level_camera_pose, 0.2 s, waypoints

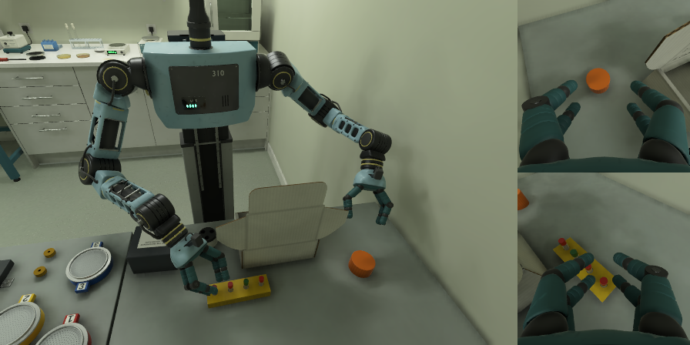R -82 593 341, 66 62 -44, -55 0 -83, 25, tips 19 -21 131, 19 21 131, -19 21 131, -19 -21 131. L 320 539 517, -16 70 -69, -97 1 24, 71, tips 19 44 131, 19 -44 131, -19 -44 131, -19 44 131. Base. Camera 1469, 2 60 80, 100 -4 0
R479648335566562456445500417025t500500500i500500500m500500500r500500500 L580635379484570431403501524071t500500500i500500500m500500500r500500500 B500500500

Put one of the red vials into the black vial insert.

R480651335566562457445500417026 Li500499500
